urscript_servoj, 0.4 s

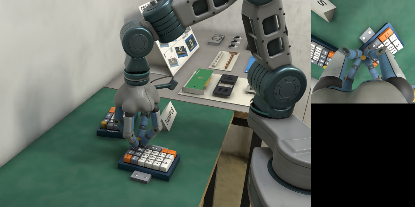R joints 75 -86 13 109 0 58 -59, 453 -93 52, 0 0 -100, 35 94 0, 15, tips 0 -17 157, 17 0 157, 0 17 157, -17 0 157. Torso joints 527. Base. Camera 405 638 530, 0 -89 -46, -100 -1 1
servoj([1.3161, -1.5072, 0.2353, 1.8980, 0.0004, 1.0080, -1.0223])
rq_move(232)
set_thumb([0.000, -0.017, 0.157])
set_index([0.017, 0.000, 0.157])
set_middle([0.000, 0.017, 0.157])
set_ring([-0.017, 0.000, 0.157])
set_torso([0.527])
set_base([0.000, 0.000, 0.0000])

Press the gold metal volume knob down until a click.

servoj([1.2958, -1.4574, 0.2385, 1.8553, -0.0839, 1.1173, -0.9775])
rq_move(206)
set_thumb([0.000, -0.025, 0.157])
set_index([0.025, 0.000, 0.157])
set_middle([0.000, 0.026, 0.158])
set_ring([-0.025, 0.000, 0.157])
set_base([0.000, 0.000, 0.0005])
